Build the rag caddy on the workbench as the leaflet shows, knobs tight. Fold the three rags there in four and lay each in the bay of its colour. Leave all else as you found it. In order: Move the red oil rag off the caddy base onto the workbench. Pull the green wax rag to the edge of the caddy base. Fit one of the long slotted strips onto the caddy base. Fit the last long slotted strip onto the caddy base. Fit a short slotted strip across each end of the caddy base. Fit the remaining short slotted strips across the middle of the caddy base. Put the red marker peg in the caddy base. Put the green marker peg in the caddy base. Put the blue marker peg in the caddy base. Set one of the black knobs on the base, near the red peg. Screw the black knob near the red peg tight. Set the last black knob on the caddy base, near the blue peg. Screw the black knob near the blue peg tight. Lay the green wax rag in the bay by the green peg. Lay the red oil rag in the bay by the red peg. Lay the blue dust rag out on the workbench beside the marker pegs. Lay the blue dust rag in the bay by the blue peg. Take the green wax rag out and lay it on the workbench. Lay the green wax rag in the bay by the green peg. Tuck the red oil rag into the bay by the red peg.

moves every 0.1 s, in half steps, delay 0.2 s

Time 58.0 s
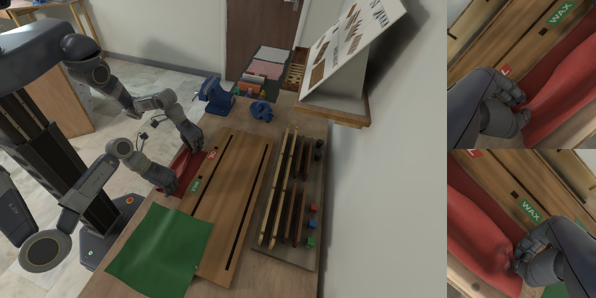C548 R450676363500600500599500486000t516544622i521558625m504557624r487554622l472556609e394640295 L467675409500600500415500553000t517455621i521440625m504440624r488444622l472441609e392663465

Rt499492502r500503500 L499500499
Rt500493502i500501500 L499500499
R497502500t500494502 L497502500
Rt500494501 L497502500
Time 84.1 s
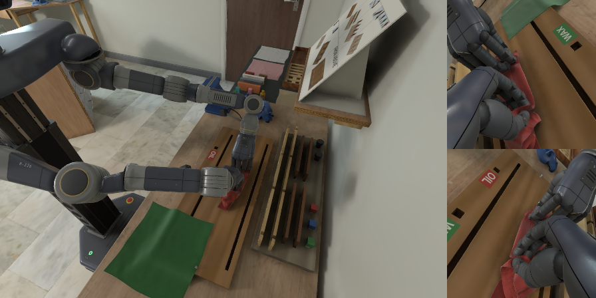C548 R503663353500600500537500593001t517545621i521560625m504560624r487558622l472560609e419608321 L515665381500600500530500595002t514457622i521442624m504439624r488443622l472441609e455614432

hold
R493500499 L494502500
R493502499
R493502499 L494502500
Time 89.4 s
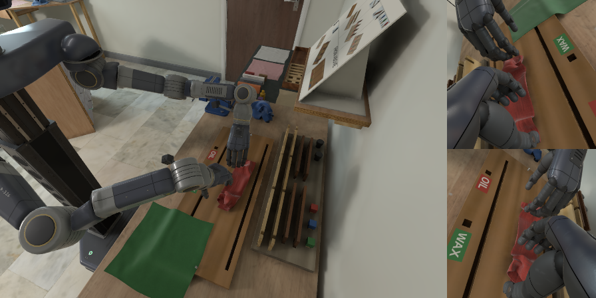C548 R491654350500600500561500579060t515509625i521584625m504584625r487585622l472587610e408617295 L509657387500600500519500598055t515488625i521418626m504418626r487418621l472416609e451622447

R454472489500528500500i500501500 L464472508501490501500e489506530
R454474483501530501500t500498500i500502500m500502500r500502500l500502499 L463474505501492501500e490502526
R452474476501530501500i500501500l500501500 L465476501500492500500m500501500
R450478469500528500500t500498500i500502500m500502500r500502500l500502499 L466482494499492501500t500497500i500502500l500501500
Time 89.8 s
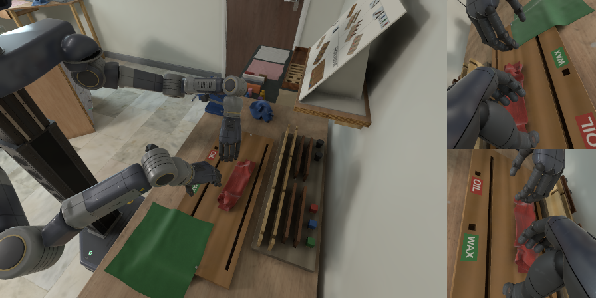C548 R481649347500600500577500564064t515508625i521586625m504586625r487587622l472589609e401616284 L501651388500600500511500599055t515488625i521418626m504418626r487418621l472416609e448624454

R450482463500524500500 L468488488499494501500t500492499i500504499m500502499
R451486459501522501500 L472492483500496500500t499500500i500500499m500500499
R454490456500520503500t500499500i500501500m500501500r500501500l500501500 L473494482t500502500i500499500r500501500
R454490456499520501500t500499500e458498468 L472496480500498500500m500499500
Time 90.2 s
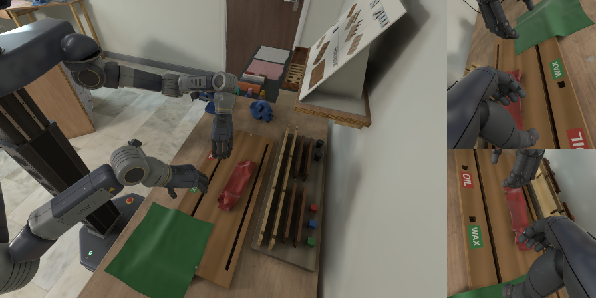C548 R471645339501600500588499548067t515506625i521588625m504588625r487588622l472590609e392617276 L495648386500600500507500600048t515484624i521421625m504420625r487418621l472417609e445627457

R454488456500520500500t500498500i500501500m500501500l500501500e457496470 L472496480500496500500t500501500m500500501
R454488456500520500500t500499500e457498473 L473494482500496500500
R454490456499520501500t500499500i500501500m500501500r500501500 L473494482
R455490457499520501500 L472496480500498500500
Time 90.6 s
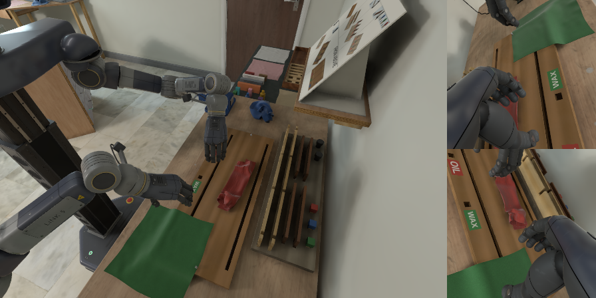C548 R461642329501600500594499533069t515505625i521589625m504589625r487589622l472591608e382617269 L489648382500600500504500600052t515487624i521419625m504419625r487419621l472417609e445629457

R455490457500520500500t500499500i500501500 L473496482500496500500
R454490456500518500500 L473496482500496500500
R454488456499518501500 L475496480500496500500
R460490464499518501500e462492485 L478496483
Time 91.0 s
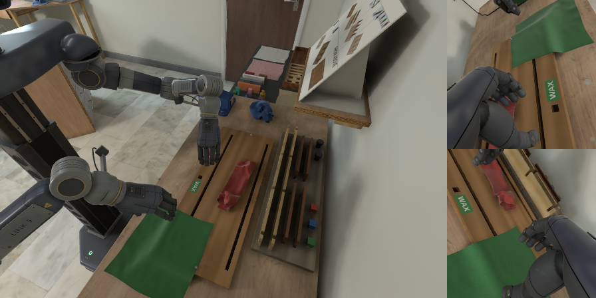C548 R451640319501600500598499519071t515504625i521590625m504590625r487590622l472592608e371618264 L484647377500600500502500600052t515487625i521419625m504419626r487419621l472417609e444630456

R470492473500512500500 L481496488500498500500
R482496484501506501500 L488498495
hold
hold
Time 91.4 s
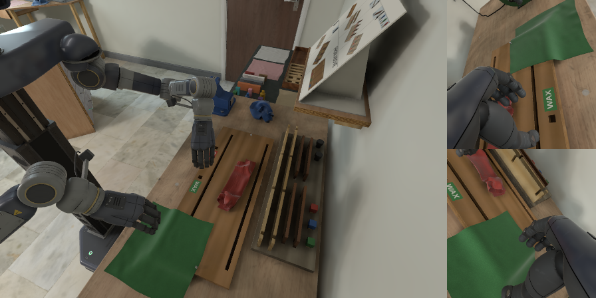C548 R444639313500600500600500509071t515504625i521590625m504590625r487590622l472592608e364618262 L480646375500600501500499600052t515487625i521419625m504419626r487419621l472417609e444631456

hold
L497498500
L497498500
R497498503
hold
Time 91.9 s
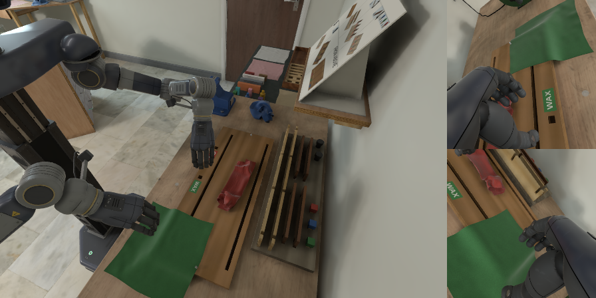C548 R444639313500600500600500509071t515504625i521590625m504590625r487590622l472592608e364618262 L480646374500600500500500600052t515487625i521419625m504419626r487419621l472417609e444631455

hold
R499498501
B502504500
B506515500
B512529500
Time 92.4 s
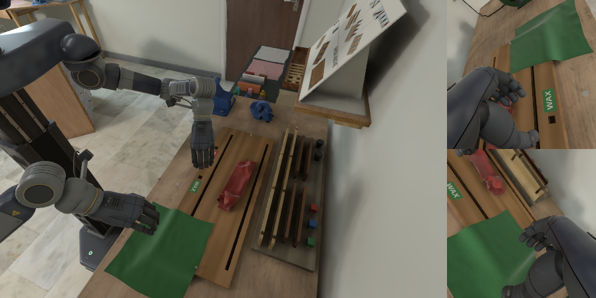C548 R445639313500600500600500509071t515504625i521590625m504590625r487590622l472592608e364617263 L480646375500600501500499600052t515487625i521419625m504419626r487419621l472417609e444631456

B516541500
B520549500
B521552499
B520549499
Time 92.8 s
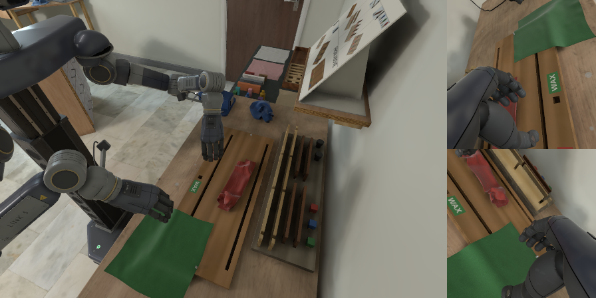C548 R457639327500600500600500509071t515504625i521590625m504590625r487590622l472592608e377617276 L492647388500600501500499600052t515487625i521419625m504419626r487419621l472417609e456631469

B517542500
B513531500
B507518500
hold
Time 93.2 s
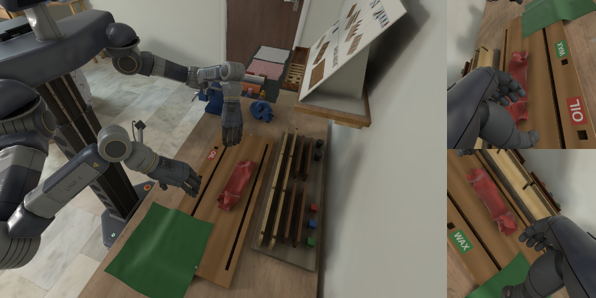C548 R471639342500600500600500509071t515504625i521590625m504590625r487590622l472592608e389617290 L506647404500600500500500600052t515487625i521419625m504419626r487419621l472417609e470631484

hold
hold
hold
hold
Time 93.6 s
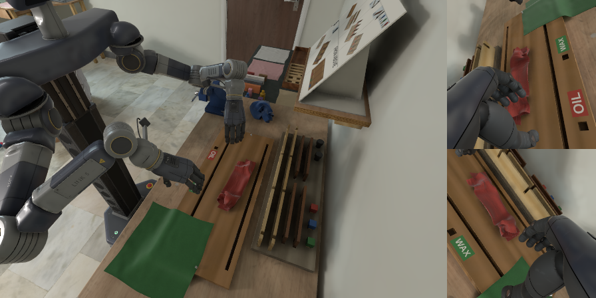C548 R470639342500600501600500509071t515504625i521590625m504590625r487590622l472592608e390617292 L506646403500600501500499600052t515487625i521419625m504419626r487419621l472417609e471631485

hold
hold
hold
hold
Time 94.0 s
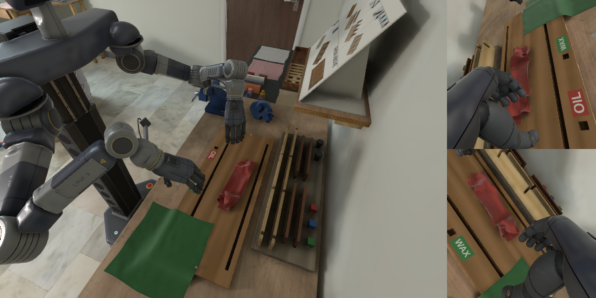C548 R471639343500600500600500509071t515504625i521590625m504590625r487590622l472592608e391617292 L507647404500600500500500600052t515487625i521419625m504419626r487419621l472417609e471631485

hold
R499500501 L499500501
hold
R499500501e497496503 Le496494499
Re495492503 L497500500e493490499
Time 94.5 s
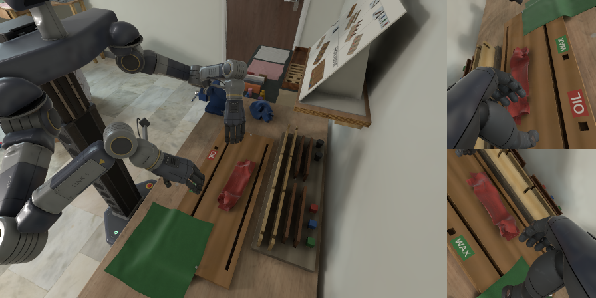C548 R471639343500600500600500509071t515504625i521590625m504590625r487590622l472592608e390617292 L507646404500600500500500600052t515487625i521419625m504419626r487419621l472417609e471631485

Re492490503 Le492486500
Re490490505 Le490486499
Re490486505 Le489482501
Re489484506 Le489480501
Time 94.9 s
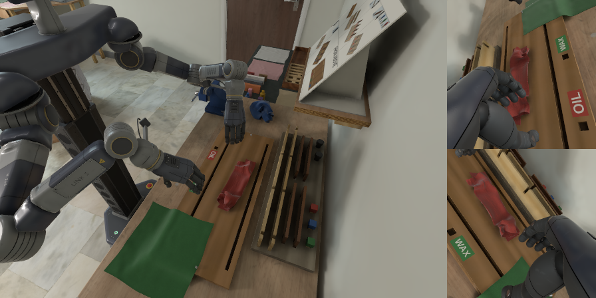C548 R471639343500600500600500509071t515504625i521590625m504590625r487590622l472592608e389615293 L507647404500600501500499600052t515487625i521419625m504419626r487419621l472417609e469628485

Re488484508 Le487480499
Re488484508 Le486478498
Re488482508 Le487478499
Re489482506 Le489480498
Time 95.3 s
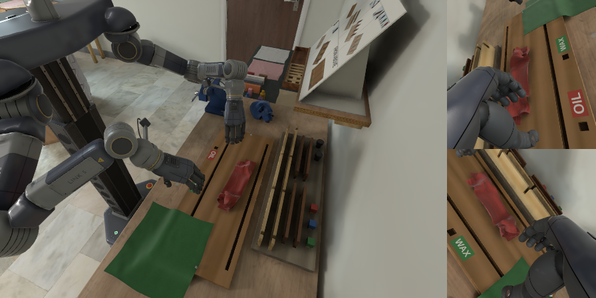C548 R471639343500600500600500509071t515504625i521590625m504590625r487590622l472592608e386612294 L507647404500600500500500600052t515487625i521419625m504419626r487419621l472417609e466624485

Re491484508 Le490482496
Re492486506 L499498501e491482498
Re495488506 Le494484498
hold
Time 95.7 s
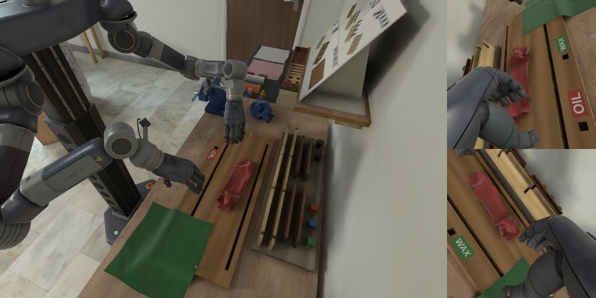C548 R471639343500600500600500509071t515504625i521590625m504590625r487590622l472592608e383608295 L507647404500600501500499600052t515487625i521419625m504419626r487419621l472417609e463620485

R497496500e499494501 Le499492499
hold
R499498501
hold
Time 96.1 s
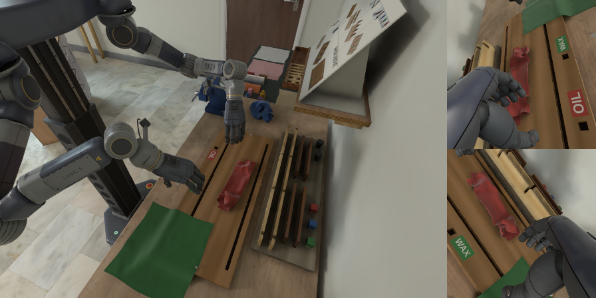C548 R471639343500600500600500509071t515504625i521590625m504590625r487590622l472592608e382607296 L507647404500600501500499600052t515487625i521419625m504419626r487419621l472417609e462618485

hold
L499498499
L502502491500504500500
L506508481500508500500
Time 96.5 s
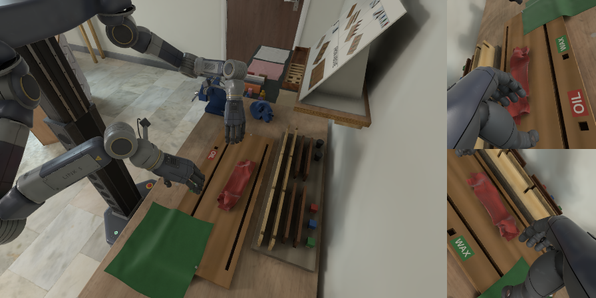C548 R471639343500600500600500509071t515504625i521590625m504590625r487590622l472592608e383607296 L507647404500600500500500600052t515487625i521419625m504419626r487419621l472417609e462618485

L508516470500512500500
L511520464499516499500
L510520461499516499500
L512520460500516500500t500501500i500499500
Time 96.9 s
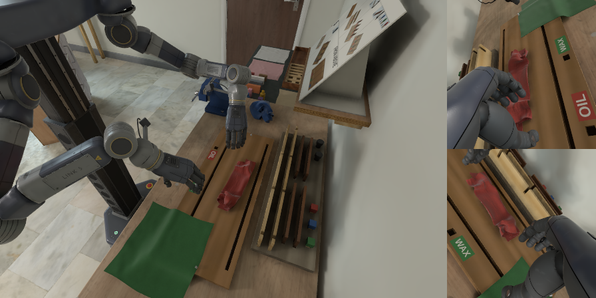C548 R471639343500600500600500509071t515504625i521590625m504590625r487590622l472592608e383607296 L509650398500600500509500600052t515487625i521419625m504419626r487419621l472417609e466617480

L513522461500516500500
L512522462499516499500
L511526464499516499500
L509530468499516499500
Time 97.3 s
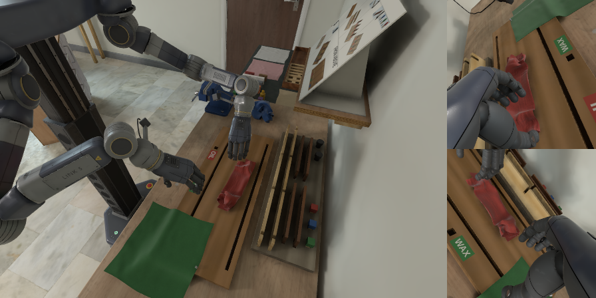C548 R471639343500600500600500509071t515504625i521590625m504590625r487590622l472592608e383607296 L512655390500600500520500598053t515487624i521419625m504419626r487419621l472417609e469614472

L507536480499514499500
L503540487500512500500
L501536493500508500500
L500524497499504499500
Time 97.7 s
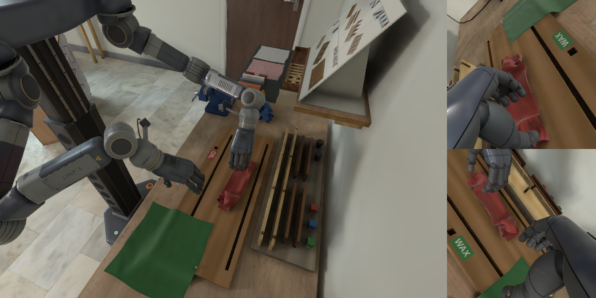C548 R471639343500600500600500509071t515504625i521590625m504590625r487590622l472592608e383607296 L514663383499600500532500595053t515488624i521419625m504419626r487419621l472417609e472612461

L499512501
hold
hold
hold
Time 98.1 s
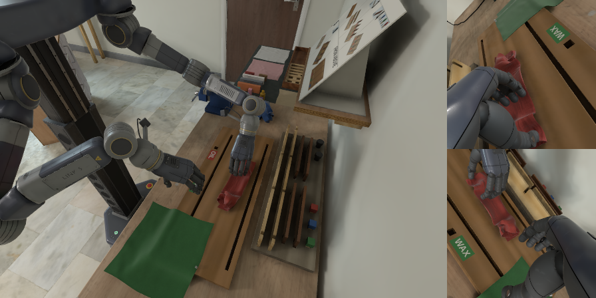C548 R471639343500600500600500509071t515504625i521590625m504590625r487590622l472592608e383607296 L514667383500600499534500594053t515488624i521419625m504419626r487419621l472417609e471613459

hold
L500498503
hold
L500498503
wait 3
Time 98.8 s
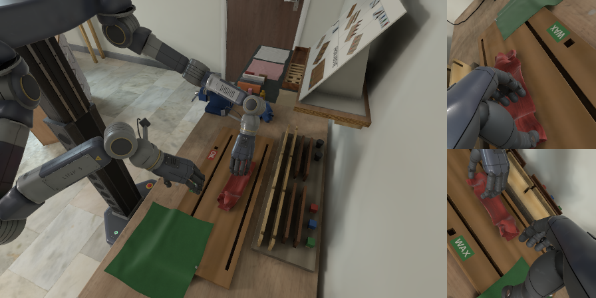C548 R471639343500600500600500509071t515504625i521590625m504590625r487590622l472592608e383607296 L515667383500600499534500594053t515488624i521419625m504419626r487419621l472417609e472613459

L497500500
L497504500
L497508503
L497510503
L499510501
L499508501
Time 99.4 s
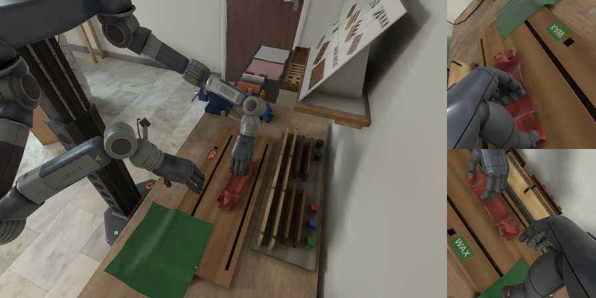C548 R471639343500600500600500509071t515504625i521590625m504590625r487590622l472592608e383607296 L515668383500600500534500594053t515488624i521419625m504419626r487419621l472417609e471613459

L499508501
L497508500
L497510503
L497512503m500499500
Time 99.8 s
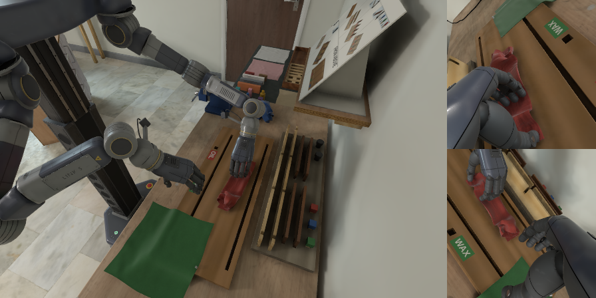C548 R471639343500600500600500509071t515504625i521590625m504590625r487590622l472592608e383607296 L515670383500600499534501594053t515488624i521419625m504419625r487419621l472417609e471613458

hold
L499510504t500499500m500498501r500499500
hold
hold
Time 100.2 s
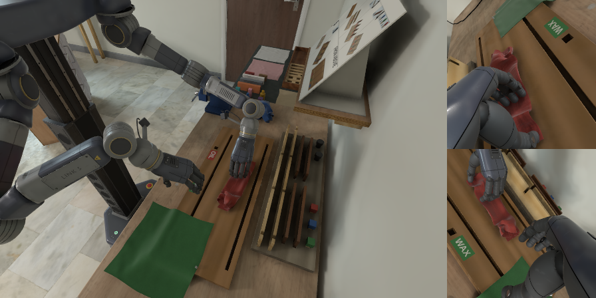C548 R471639343500600500600500509071t515504625i521590625m504590625r487590622l472592608e383607296 L515671383500600499534501594054t515488624i521419625m504420625r487418621l472417609e471614458

Lm500497501
L499508504
Lt500496500i500502500m500500501r500506500l500506500
Lt500489499i500506500m500502500
L497510503t501482498i500509499m500504500
Lt501483498i500508499m500505500r500503500l500502500
Li500506499m500506500r500505500l500504500
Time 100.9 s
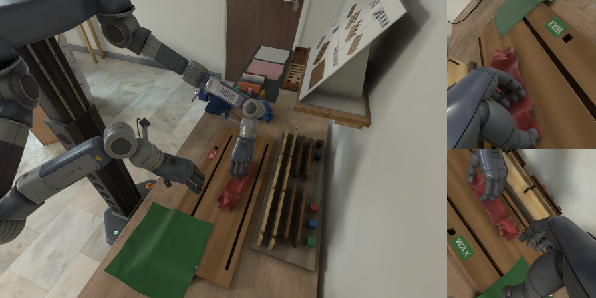C548 R471639343500600500600500509071t515504625i521590625m504590625r487590622l472592608e383607296 L515671382500600499534501594041t515479624i521425625m504421624r487424621l472422609e471614458

Lt500498500m500506501r500506500l500506500
Ll500504500
Lt499506501i500498501m500501501r500499500l500499500
L498510509t499510501i500495501m500498501r500496500l500495500
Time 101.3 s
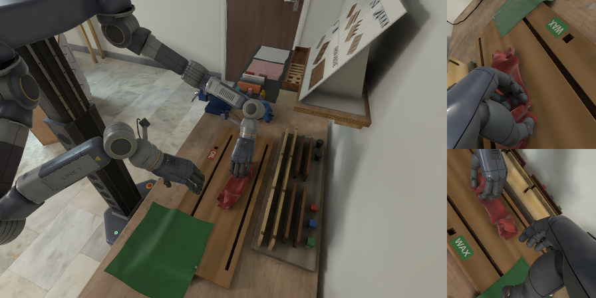C548 R471639343500600500600500509071t515504625i521590625m504590625r487590622l472592608e383607296 L515671382500600498534501594026t516470623i521430624m504427624r487430621l472428609e471614458

Lt499511501i500495501r500495500l500495500
Lt500510501
Lt500508501m500498501
L498512506t500500501i500501500r500505500l500505500
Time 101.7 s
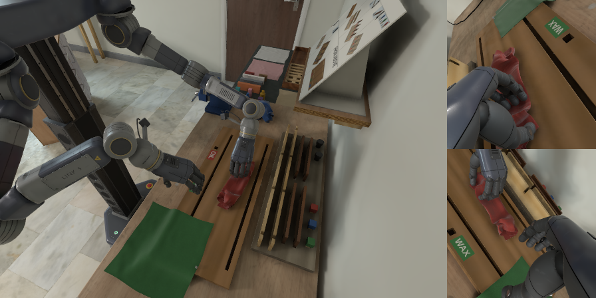C548 R471639343500600500600500509071t515504625i521590625m504590625r487590622l472592608e383607296 L515671382500600498534501594037t515478623i521426625m504426624r487425621l472423609e471614458

Lt501493500i500504500m500500501
Lt501487498i500506499m500502500
L498512506t501485497i500507499m500503500
L498510506t502485497i500507499m500505500r500502500l500502500
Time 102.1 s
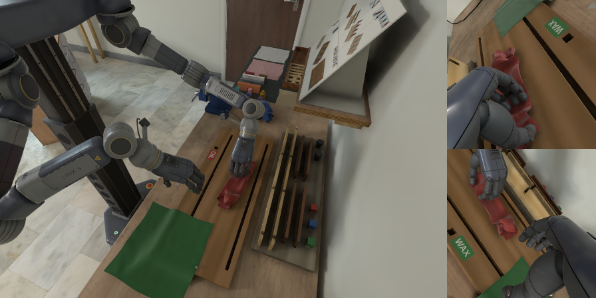C548 R471639343500600500600500509071t515504625i521590625m504590625r487590622l472592608e383607296 L515671382501600499534501594032t515474623i521429625m504425624r487429621l472427609e471614458

Lt501492498r500503500l500503500
L499510507t501493499i500506499m500505501r500504500l500504500
Lt500499500i500503500r500504500l500504500
L498510509t499503501i500501500r500503500l500504500
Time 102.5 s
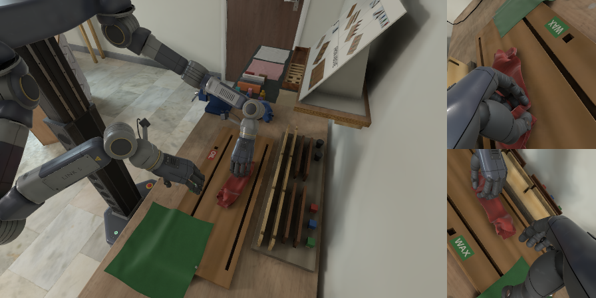C548 R471639343500600500600500509071t515504625i521590625m504590625r487590622l472592608e383607296 L515671382500600498534501594013t517461621i521435624m504430623r487432621l472430609e471614458

L499512507t499505502r500503500
L499512507t499505502i500499501
L498512509504500501500t499506502i500497501m500500502r500499500l501499500
Lt499506502i500496501m500497502r500500501l501500500
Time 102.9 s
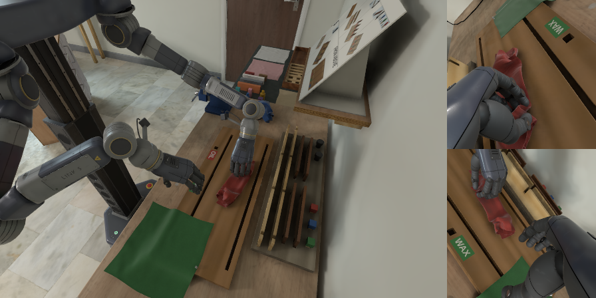C548 R471639343500600500600500509071t515504625i521590625m504590625r487590622l472592608e383607296 L515671382500600498534502594012t516463622i521438624m504433623r487436621l472434609e471614458

L499512507t500500501i500499500m500499501r500501500l500501500
Lt501494499i500503500m500500501
Lt501493498
Lt501489496i500506498m500503500r500501500l500501500
L498510509t501490496i500506498m500503500l500502500
